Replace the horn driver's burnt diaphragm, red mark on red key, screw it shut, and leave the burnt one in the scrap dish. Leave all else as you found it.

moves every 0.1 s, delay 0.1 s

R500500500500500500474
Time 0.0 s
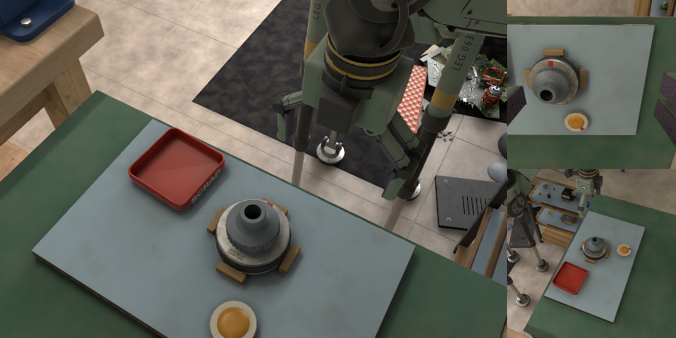C555 R522612332500600501586500449120e605581352

R493503499500503500500
R483508498499507500500
R471515497499512500500
R461520497500516500500
R458525496500518500500
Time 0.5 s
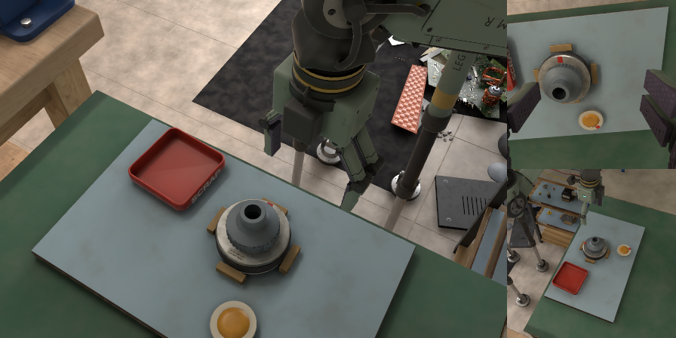C555 R513617331500600500579500439094e600582347

R461529497500518500500e470510475
R471529498500515501500
R485525499499509501500
R494517499499505501500
hold
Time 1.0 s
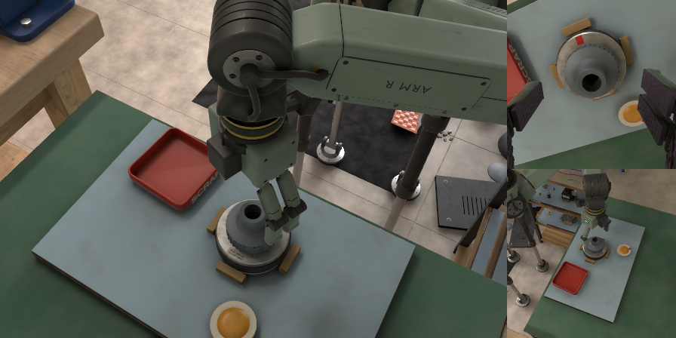C555 R498631330500600500561500421094e586588336

hold
R500501500500500500500
R500509500
R500518500500501500500
R500524500500502500500
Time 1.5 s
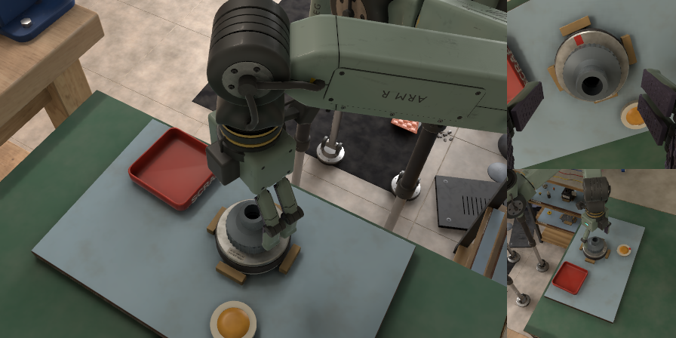C555 R498634330500600500560500420094e586589335

R500525500
R500521500
R500514500
R501506500
R500502500
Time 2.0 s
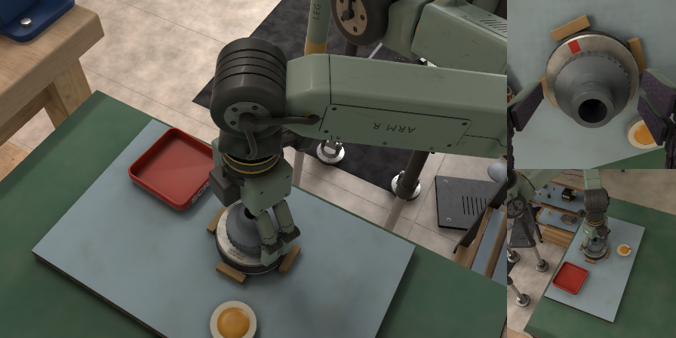C555 R498644330500600500559500419094e587595334

hold
hold
R500500500500500500460
hold
hold
hold
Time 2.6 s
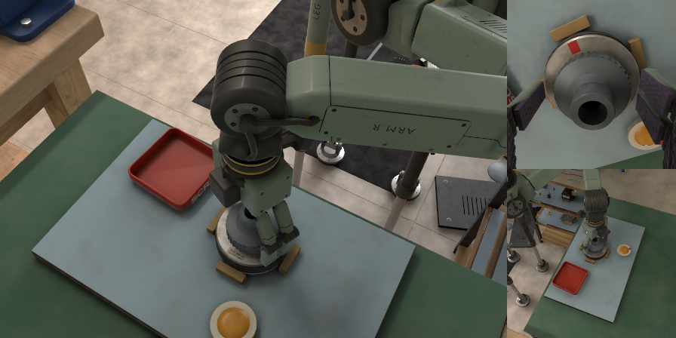C555 R498644330500600500559500419088e587595334

hold
hold
hold
hold
hold
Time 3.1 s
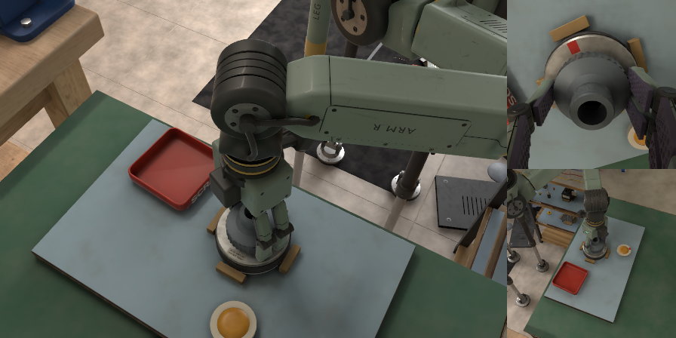C555 R498644330500600500559500419069e587595334

R500501500500496500500
R500502500500492500500
R500502500500485500500
R500502500500478501500
R500502500500468501500e502486506
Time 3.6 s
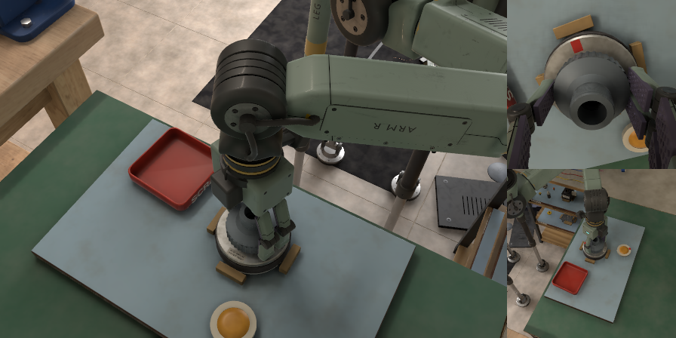C555 R498644330500600500568500426069e587594334

R500501500500460500500
R500501500501454500500
R500500500501450501500e501494503
R500500500500448501500e501496502
R500500500500448501500e501500501
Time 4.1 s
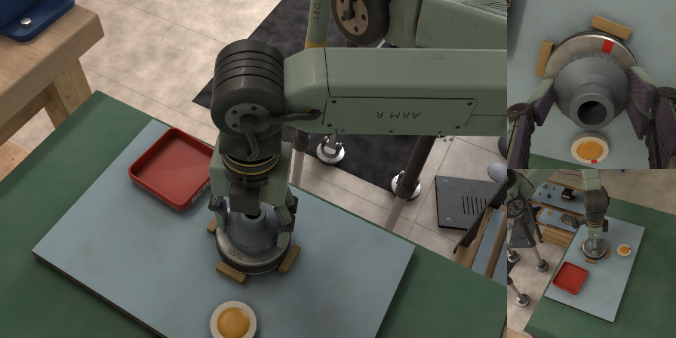C555 R498644330501600500600499492069e588587337

R500500500500447501500e502500501
R500500500500448501500e502503500
R500500500500447501500e502500501
R500500500499447501500e503503500
R500500500499449501500e502502500
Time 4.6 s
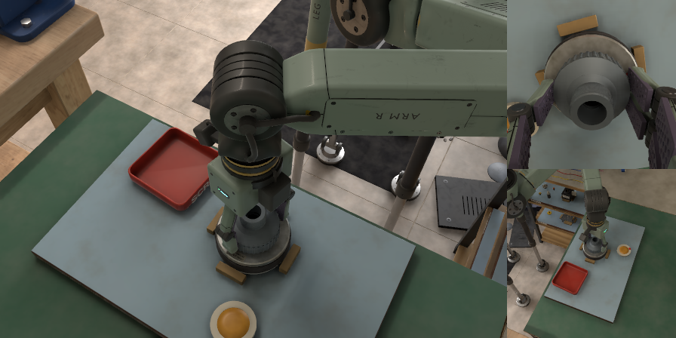C555 R498644330501600501563499577069e588586337

R500500500499449501500e502497502
R500500500499447501500e502500501
R500500500499448501500e502501501
R500500501499447500500e502502500
R500500501499448500500e500499501
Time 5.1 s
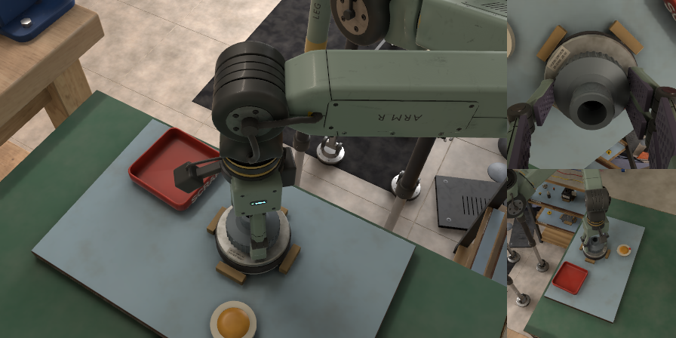C555 R498644330500600501473499596069e588587337

R500500501499448500500e500502499
R500500501499448500500
R500500500499448500500e499499500
R500500500500448500500e499500500
R500500500500447500500e498504498
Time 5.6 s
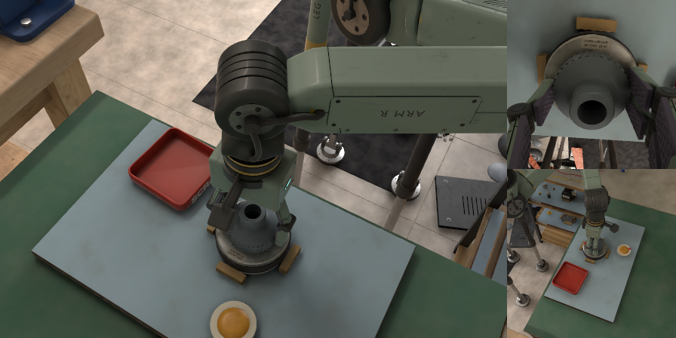C555 R498644330499600500406499534069e589586337

R499500501500448500500e499498500
R499500500500447500500e499499500
R500500500500451500500e499499500
R500500500500469500500
R500500500500488500500
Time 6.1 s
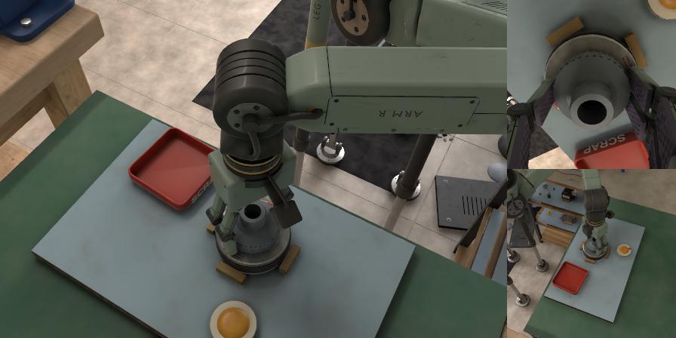C555 R498644330500600500417500444069e588586337

hold
hold
R500500500500500500510
hold
hold
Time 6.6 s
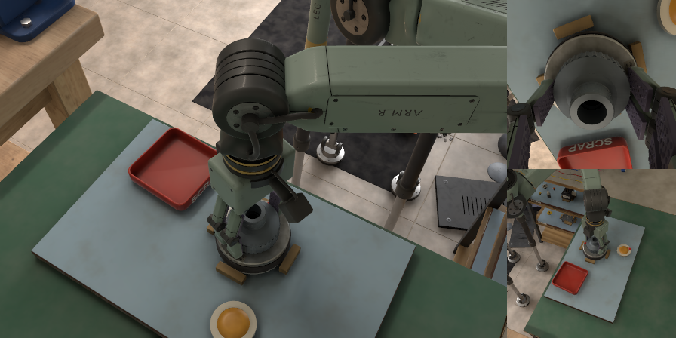C555 R498644330500600500424500435071e588586337

R500500500
R500500500500504500500
R500500500500522500500
R500500500500542500500
R499500500500552500500e499525490
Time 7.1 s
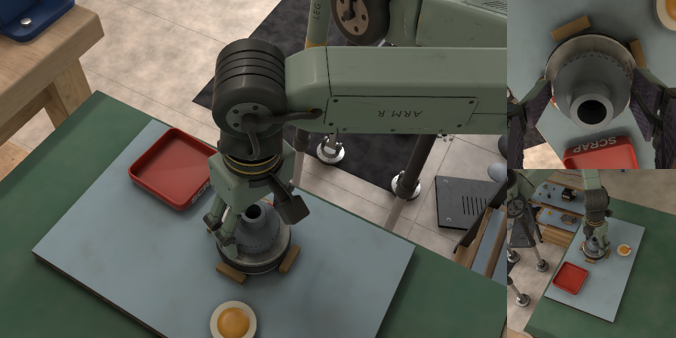C555 R498644330500600500416500446079e588587337

R500500500500555500500
R500501500500553499500
R500500500500554499500e498509496
R500500500500554500500e499503499
R500500500500554500500e501501500
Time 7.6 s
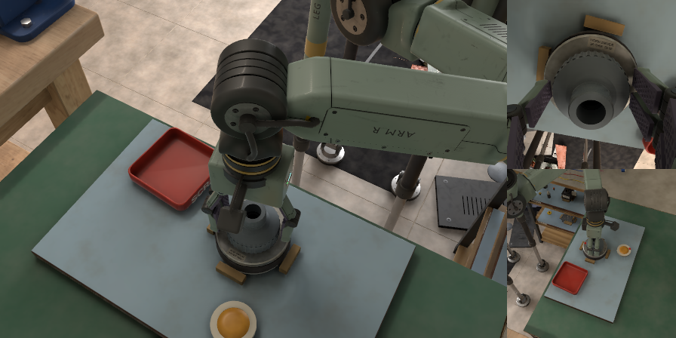C555 R498644330500600500408500539079e587597333

R500500500500554500500e500497501
R500500500500554500500
R500500500499554500500e500497501
R500501500499554500500
R500500500500554499500e501496501
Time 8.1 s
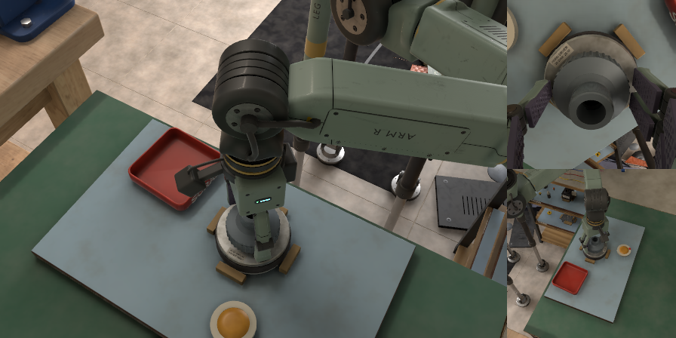C555 R498644330500600500482500598079e587598333

R500500500500554499500e501497501
R500499500500555500500e500501500
R500500500500553500500e500498501
R500500500500553500500
R500500500500554499500e500498500
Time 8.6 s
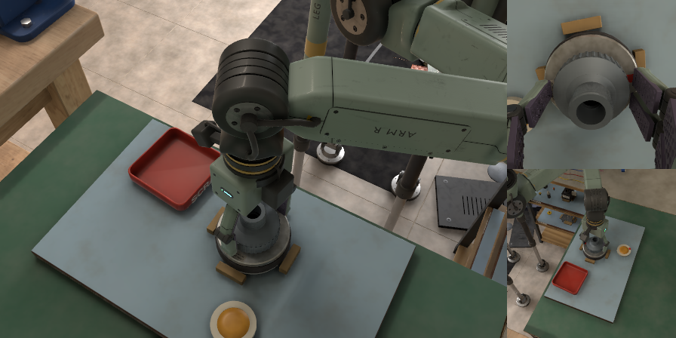C555 R498644330500600500573500569079e587597333

R500500500500555499500e499501499
R500500500500553500500e500497501
R500500500500553500500e501499501
R500500500500555500500
R500500500500554500500e499500500
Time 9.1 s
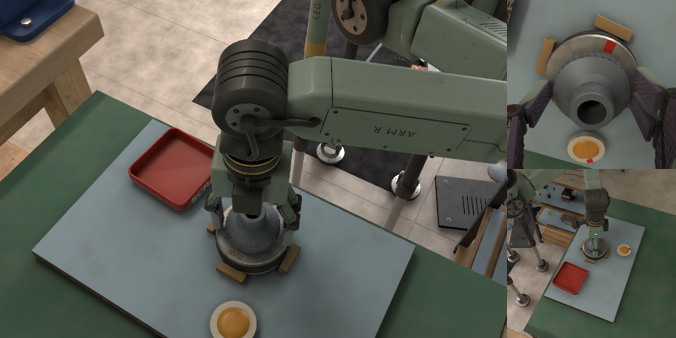C555 R498644330500600500597500477079e587597333

R500500500500550500500
R500500500499532499500e499500499
R499501500500511500500
R500500500
R500499500500500500500
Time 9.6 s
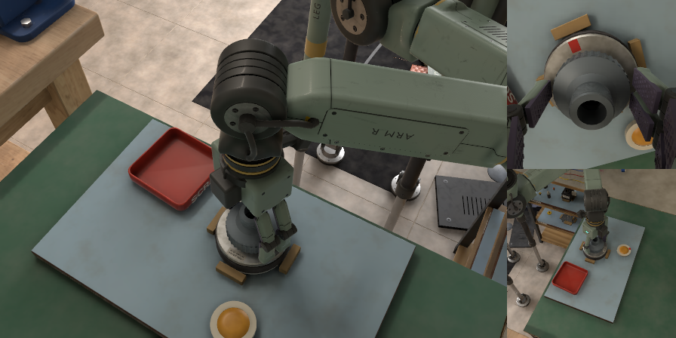C555 R498644330500600500561500421079e587598332

R500500500500500500475
hold
hold
hold
hold
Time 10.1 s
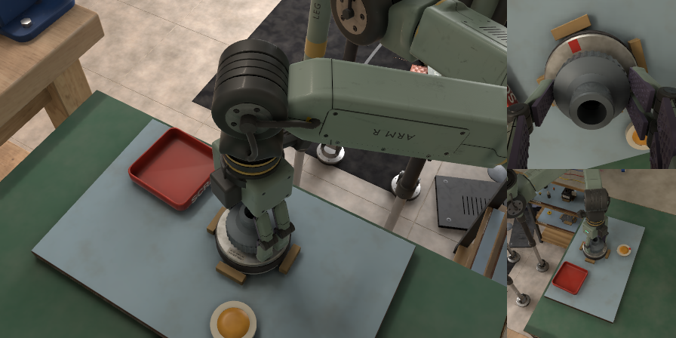C555 R498644330500600500561500421070e587599332

hold
hold
hold
R500500500500496500500
R501500500500478500500
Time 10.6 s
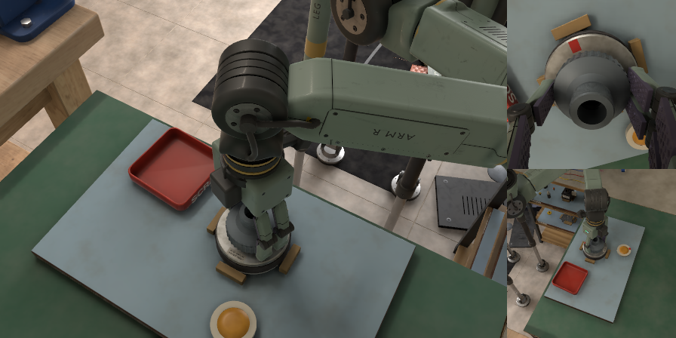C555 R498644330500600500561500421069e587599332

R501500500500458500500
R501500500500448500500e503477509
R501500500500445500500
R501500501500446500500
R501500501500445500500e501487505
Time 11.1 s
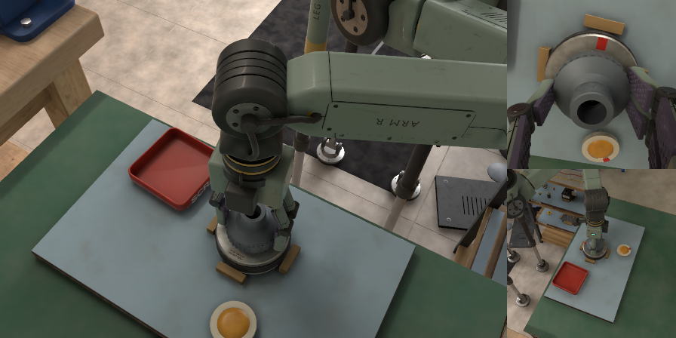C555 R498644330500600500598500479069e588590335

R501500501500446500500e501495502
R501500501500445501500e502500501
R501500501500446501500e501500501
R500500501500445501500e501502500
R500500501500445501500e502500501
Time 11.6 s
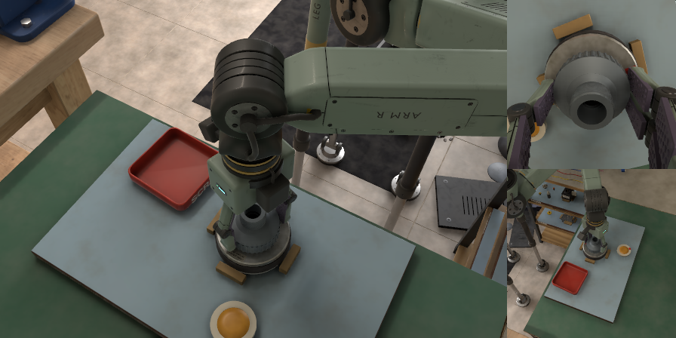C555 R498644330501600500571500570069e588587337

R500500501500445501500e502496503
R500500501499445501500e502499501
R500500501499446501500e502499501
R500500501499446501500e501502500
R500500501499445500500e501499501
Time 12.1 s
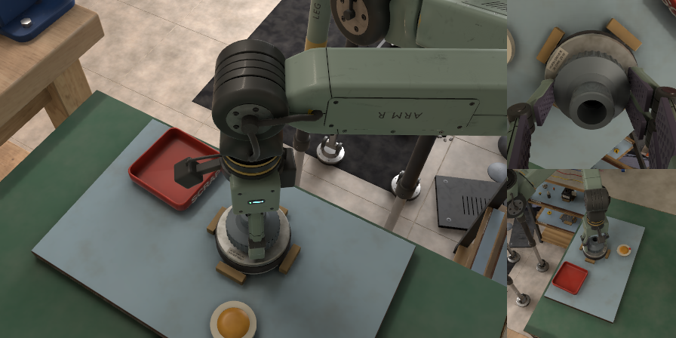C555 R498644330500600501480499598069e588586337

R500500500500445500500e500501500
R500500500500445500500e500498501
R500500500500446500500e500501499
R500500500500445500500e500499500
R500500500500445500500e500502499
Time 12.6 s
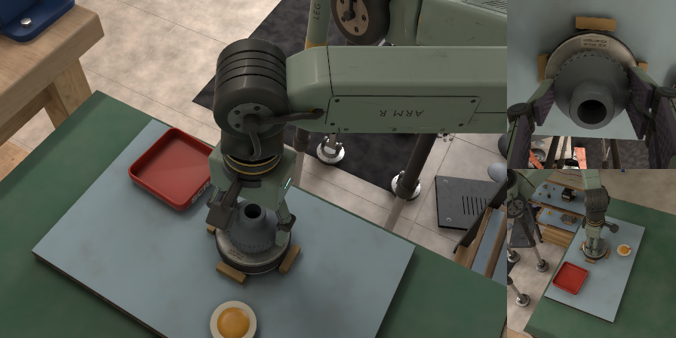C555 R498644330500600500407500536069e588586337

R500500500500446500500e500499501
R500500500500446500500e500500500
R500500500500450500500e501496502
R500500500499467500500
hold
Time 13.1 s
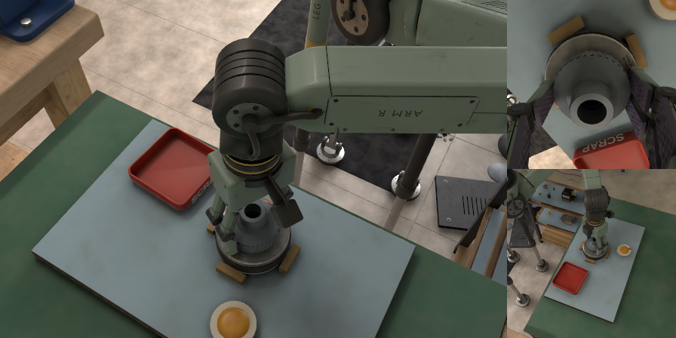C555 R498644330500600500418500442069e588585337

R500500500500498500500
hold
R500500500500500501510
hold
hold
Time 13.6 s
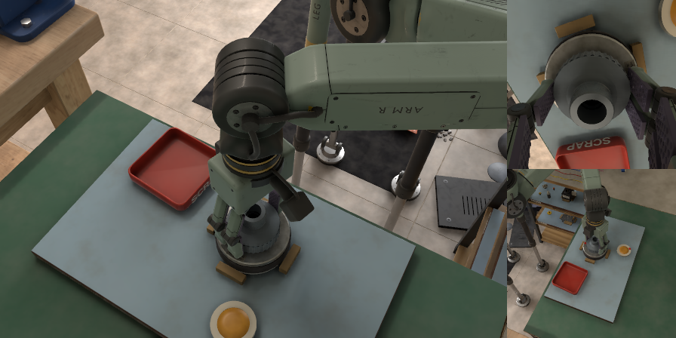C555 R498644330500600500425500434070e588584338

R500500500
R500500500500504500500
R500500500500522500500
R500500500500542500500
R500500500500552499500e498524489
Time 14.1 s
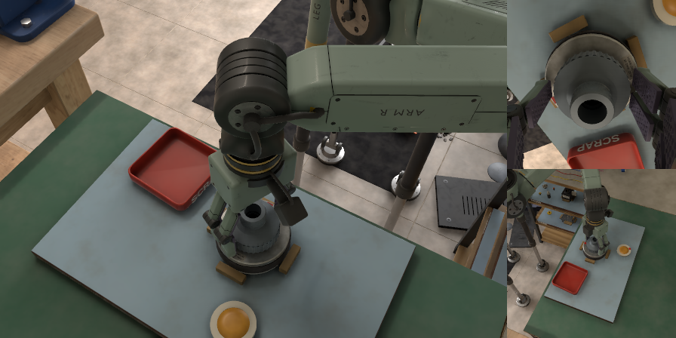C555 R498644330500600500412500452079e588586338

R500500500499553499500
R500500500499554500500
R500500500500555500500
R500500500500554499500e499504498
R500501500500555499500
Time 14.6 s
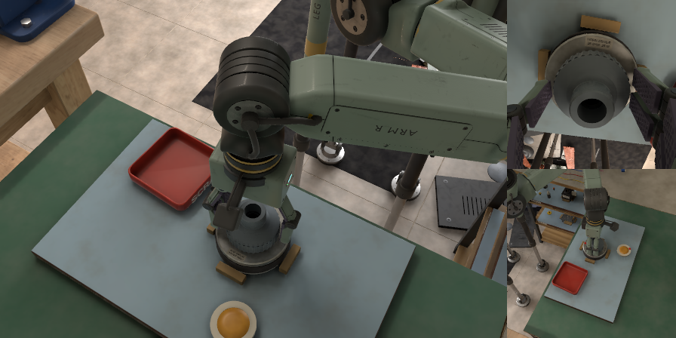C555 R498644330500600500411500547079e588597333

R500500500500554500500e501495502
R500500500500553500500
R500500500500554500500e500497501
R500500500500554500500e499500500
R500500499500554500500e500501500
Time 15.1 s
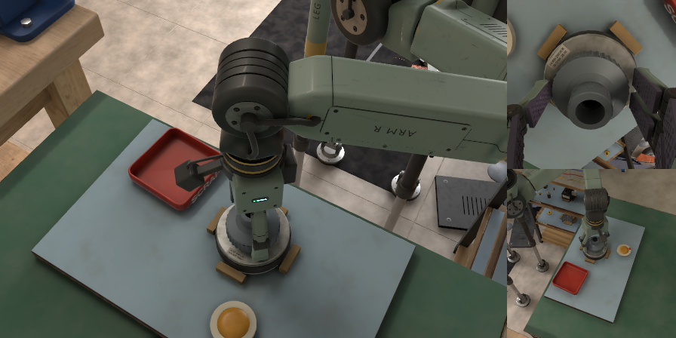C555 R498644330500600500490500600079e587597333

R500500500500554500500e500497501
R500500500500554500500
R500500500499553500500e500497501
R500501500499553500500
R500500500500555499500e501496501
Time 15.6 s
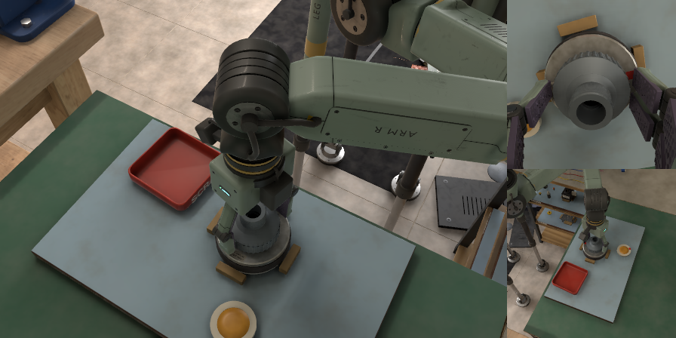C555 R498644330500600500578500563079e588597333

R500500500500554499500e499498500
R500499500500553499500e499501499
R500500500500555500500e499500500
R500500500500554500500
R500500500500554500500e501498501
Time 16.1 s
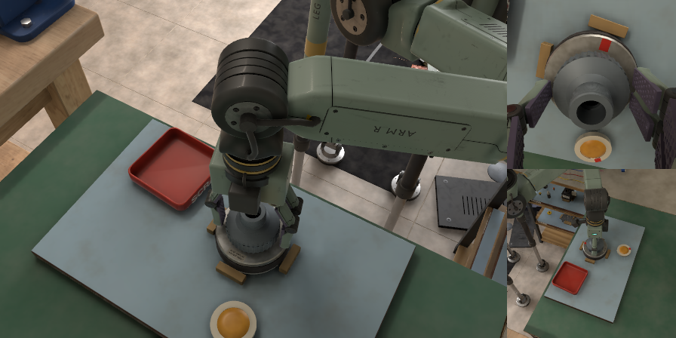C555 R498644330500600500595500468079e587597333

R500500500500550500500e500498501
R500500500500532499500
hold
R500500500500502500500
hold
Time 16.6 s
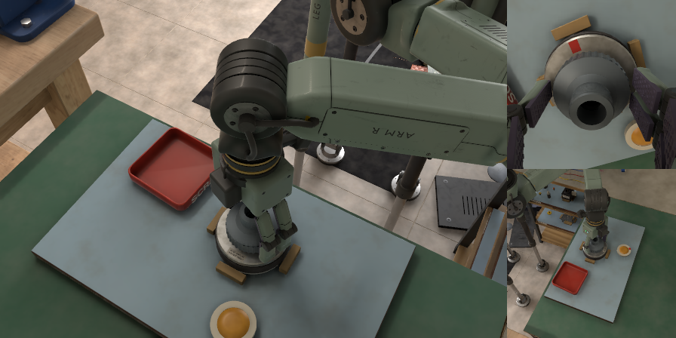C555 R498644330500600500561500421079e587598333

hold
R500500500500499500475
hold
hold
hold
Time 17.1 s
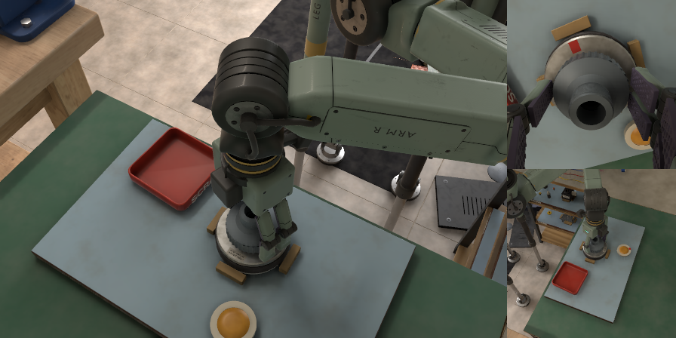C555 R498644330500600500562500421073e587598333

hold
hold
hold
hold
R500501500500497500500
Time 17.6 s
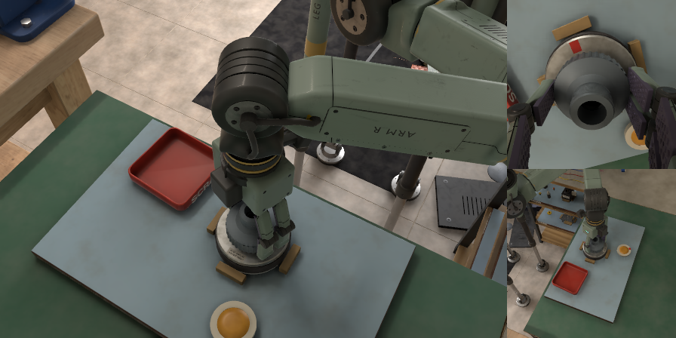C555 R498644330500600500562500421069e587598333

R500501500500478500500
R500501500500458500500
R500501500500447500500e503476509
R500501500500445500500
R500501500500446500500
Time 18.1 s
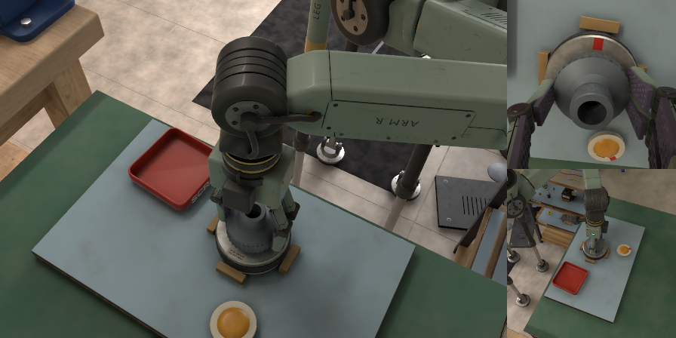C555 R498643330500600500595500470069e588592335

R501501500500445501500e501493504
R501501500500446501500e501498502
R501501500500446501500e502503500
R501501500500446501500e500500501
R501501500500445501500e503504500
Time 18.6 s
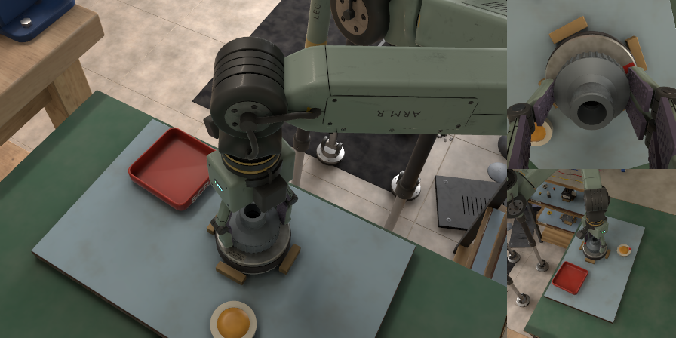C555 R498643330500600500577499564069e588586337

R501501500499446501500e502499502
R501501500499446500500e501499501
R501501500499446500500e501498501
R501501501499445500500e501501500
R501501501499446500500e501499501
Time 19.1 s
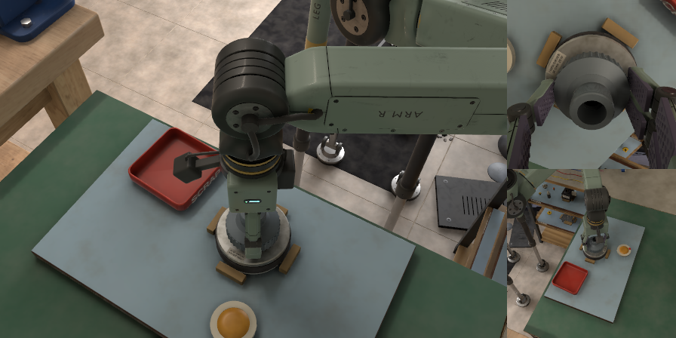C555 R498643330500600501487499599069e588586337

R501501501499447500500e501499501
R501501501499445500500e501498501
R501501501500445500500e501501500
R501501501500447500500e500500500
R500501501500446500500e499502499
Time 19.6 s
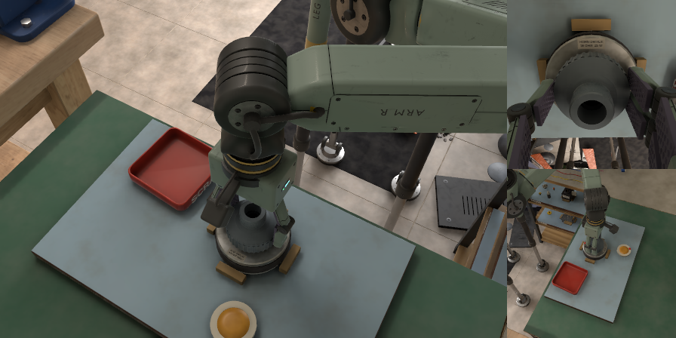C555 R498643330500600500410500544069e588586337

R500501501500445500500e499499500
R500501501500445500500e500502499
R500501501500447500500e500500500
R500501501500450501500e500501500
R500501501500467501500
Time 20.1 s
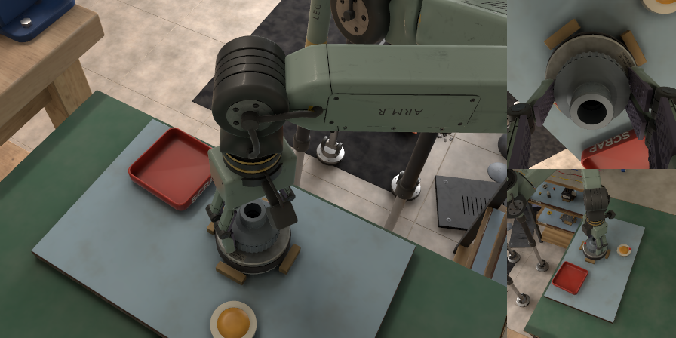C555 R498643330500600500414500449069e588586337

hold
hold
hold
R500500500500500500500
hold
hold
hold
R500500500500500500510
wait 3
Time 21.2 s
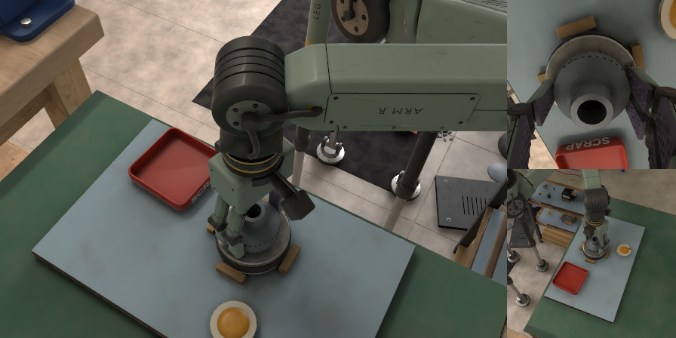C555 R498643330501600500426500433069e588585337

hold
hold
hold
hold
R500500500500509500500
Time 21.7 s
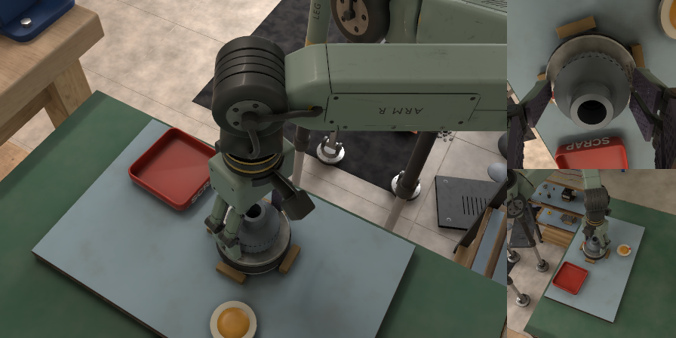C555 R498643330501600500426500433079e588585337

R500501500500529500500
R499501501500547500500
R500500501500553500500
R500500500500554500500e498524491
R500500500500554500500
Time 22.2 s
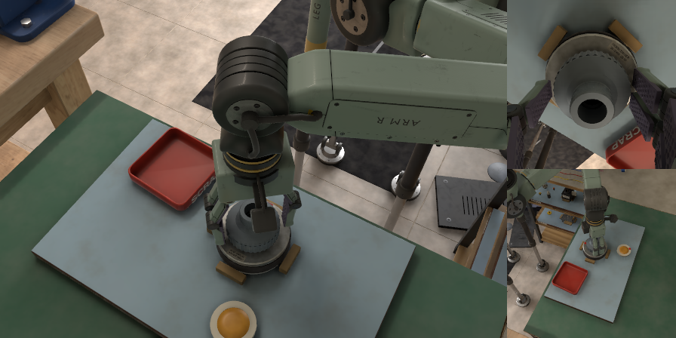C555 R498643330500600500400500493079e588592335

R499500500500555499500e497508496
R500500500499553499500e499501499
R500500500500553500500e501498501
R500501500500555500500e501499501
R500500500500555500500e500501500
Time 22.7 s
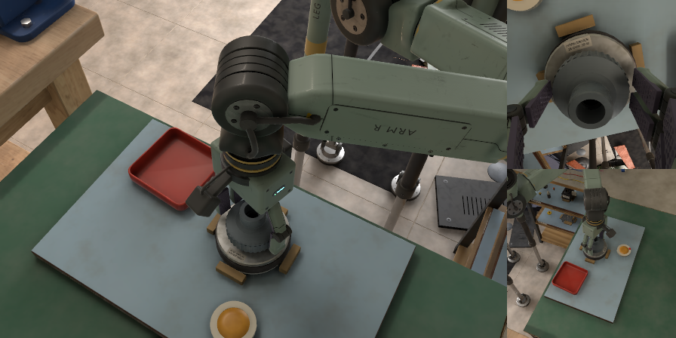C555 R498643330500600500441500580079e587597333

R500500500500554499500e500499500
R500500499500554499500
R500500500500555500500e500498501
R500500500500554500500e501498501
R501500500500554500500e501492503
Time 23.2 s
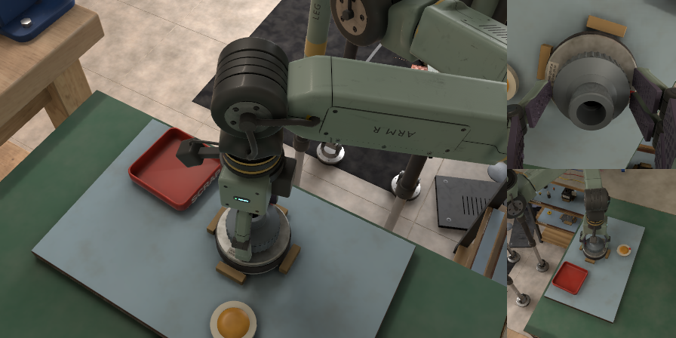C555 R498643330500600500535500594079e587597333

R500500500500555500500
R500500500500555500500e500500500
R500500500500554500500e499500500
R500500500499553499500e499501499
R500500500500554500500e501498501
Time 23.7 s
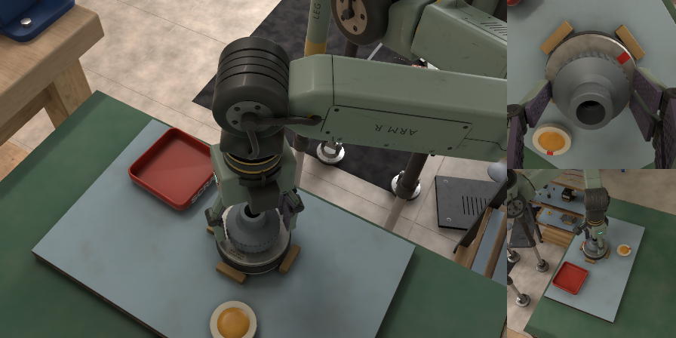C555 R498643330500600500598500521079e588597333

R500500500500554500500
R500500500500554499500e499498500
R499500500500554499500e499500499
R500500500500546500500
R500500500500525500500
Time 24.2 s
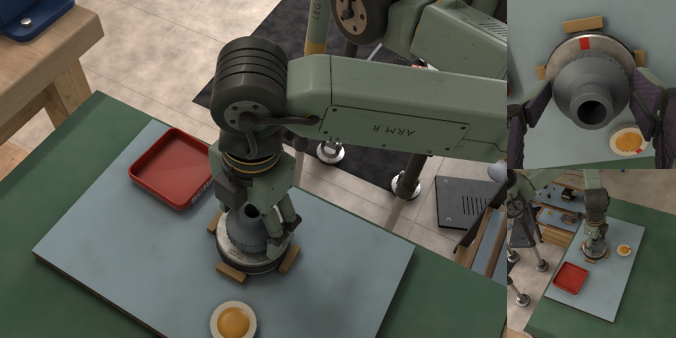C555 R498643330500600500572500430079e587597333

hold
hold
R500500500500500500500
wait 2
R500500500500500500475
hold
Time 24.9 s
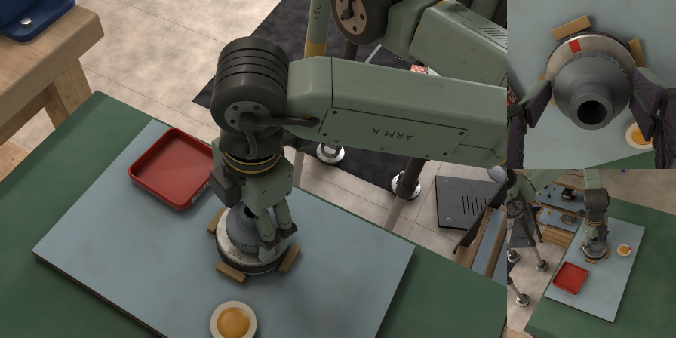C555 R498643330500600500561500421079e587599332

hold
hold
hold
hold
hold
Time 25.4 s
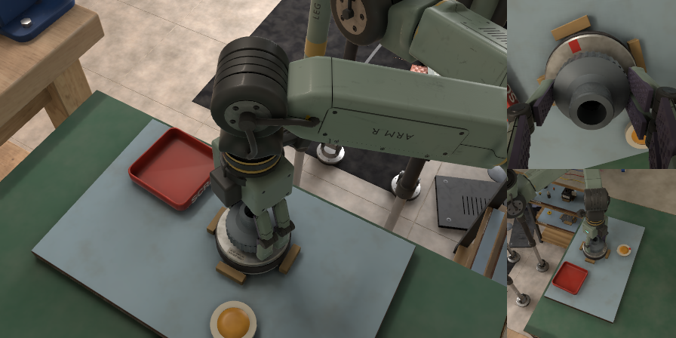C555 R498643330500600500561500421069e587599332

hold
R500500500500491500500
R500500500500471500500
R500500500500454500500e504480507
R500500500500446501500
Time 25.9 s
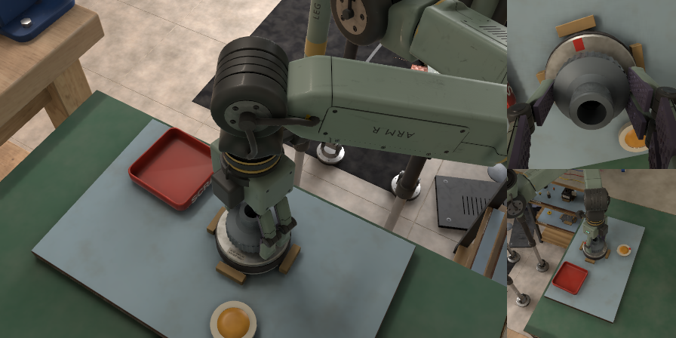C555 R498643330500600500574500433069e587597333

R500500500500446501500
R500500500500447501500
R500500500500446501500e502488506
R500500500500446501500e502494504
R500500500500445501500e502500501
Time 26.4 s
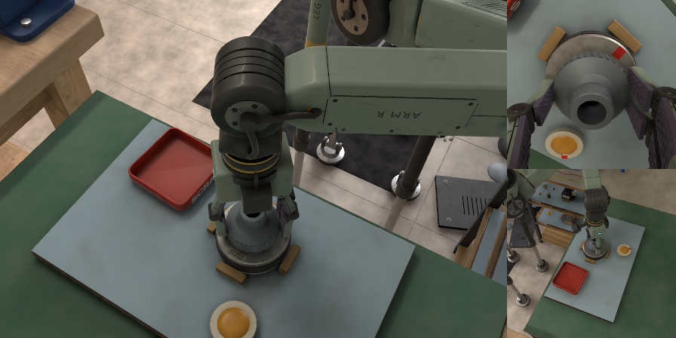C555 R498643330501600500597499524069e588587337

R500500500499445501500e502500501
R500500500499446501500e502502500
R500500500499446501500e502500501
R500500500499445501500e502501501
R500500500499445501500e502500501
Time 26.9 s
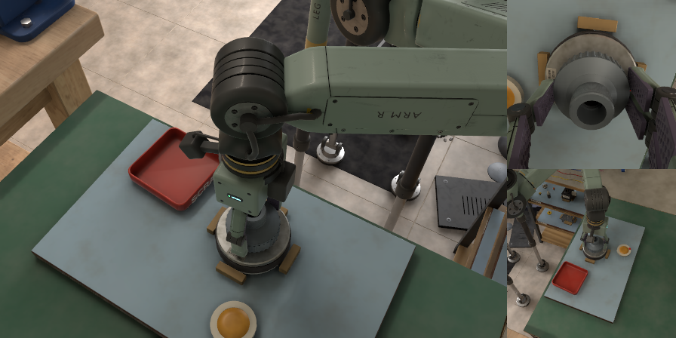C555 R498643330501600501532499595069e588586337

R500500500499446501500e501502500
R500500500499446500500e501498501
R500500500499446500500e500500500
R500500500499445500500e500500500
R500500500499445500500e500500500
